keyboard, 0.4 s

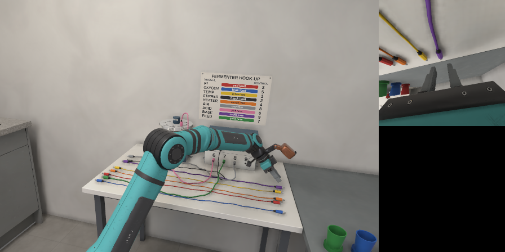R 471 592 1080, 64 74 -18, 26 0 97, 27. Camera 652, 1 30 95, 100 -4 0

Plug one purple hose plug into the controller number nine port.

> f7
